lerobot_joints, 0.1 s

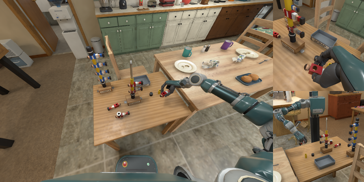R joints 59 66 -72 96 104 -46 -7, 523 -198 134, -22 34 -92, 85 53 -1, 18, tips 15 28 124, 24 61 126, 6 62 125, -10 42 56, -22 41 51. Torso joints 638. Base. Head 0 51. Camera 129 -4 654, 62 1 -78, 1 -100 0
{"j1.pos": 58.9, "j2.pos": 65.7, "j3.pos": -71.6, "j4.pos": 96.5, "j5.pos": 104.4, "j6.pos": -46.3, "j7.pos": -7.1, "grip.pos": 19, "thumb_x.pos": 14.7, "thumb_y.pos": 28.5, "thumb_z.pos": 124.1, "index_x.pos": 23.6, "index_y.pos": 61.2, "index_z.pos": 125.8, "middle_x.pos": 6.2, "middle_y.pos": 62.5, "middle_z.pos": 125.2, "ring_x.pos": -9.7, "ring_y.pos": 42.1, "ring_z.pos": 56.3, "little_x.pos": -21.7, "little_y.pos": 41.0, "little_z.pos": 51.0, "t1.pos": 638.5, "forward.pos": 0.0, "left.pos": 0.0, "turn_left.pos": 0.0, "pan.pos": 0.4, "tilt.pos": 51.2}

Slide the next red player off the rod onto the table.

{"j1.pos": 54.2, "j2.pos": 65.6, "j3.pos": -72.6, "j4.pos": 90.4, "j5.pos": 109.9, "j6.pos": -43.3, "j7.pos": -18.0, "grip.pos": 4, "thumb_x.pos": 15.9, "thumb_y.pos": 41.4, "thumb_z.pos": 120.6, "index_x.pos": 22.5, "index_y.pos": 53.4, "index_z.pos": 123.5, "middle_x.pos": 5.5, "middle_y.pos": 56.7, "middle_z.pos": 123.0, "ring_x.pos": -9.8, "ring_y.pos": 42.4, "ring_z.pos": 56.2, "little_x.pos": -21.0, "little_y.pos": 40.2, "little_z.pos": 51.7, "t1.pos": 638.8, "forward.pos": 0.0, "left.pos": -0.1, "turn_left.pos": 0.0, "pan.pos": 0.3, "tilt.pos": 51.2}
